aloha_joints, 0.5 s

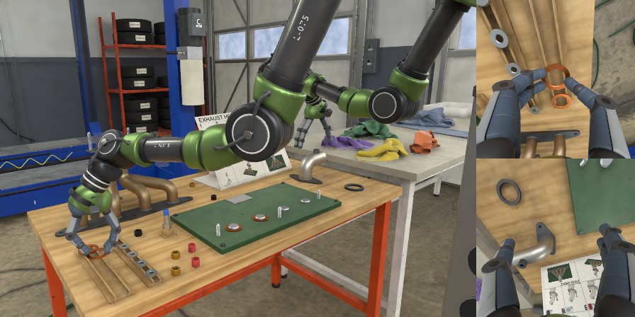R joints 1 19 87 -42 -108 -94, 567 -301 183, 0 0 -100, 17 98 0, 126, tips 0 -75 146, 12 74 147, -12 74 147. L joints 26 17 68 -33 -60 -122, 535 505 54, 0 0 -100, 27 96 0, 28, tips 0 22 146, 12 -23 147, -12 -23 147. Torso joints 689. Base. Camera -249 706 453, 76 -60 -25, -63 -78 -1
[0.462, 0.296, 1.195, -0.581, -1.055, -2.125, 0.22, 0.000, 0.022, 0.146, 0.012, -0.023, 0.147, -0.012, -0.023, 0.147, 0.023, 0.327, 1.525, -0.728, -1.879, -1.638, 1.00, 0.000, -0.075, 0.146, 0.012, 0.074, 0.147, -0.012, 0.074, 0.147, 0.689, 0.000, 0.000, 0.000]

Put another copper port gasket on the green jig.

[0.309, 0.195, 1.345, -0.632, -1.187, -2.006, 0.10, 0.000, 0.009, 0.141, 0.012, -0.012, 0.144, -0.012, -0.012, 0.143, 0.023, 0.327, 1.526, -0.728, -1.879, -1.639, 1.00, 0.000, -0.075, 0.146, 0.012, 0.074, 0.147, -0.012, 0.074, 0.147, 0.689, 0.000, 0.000, 0.000]
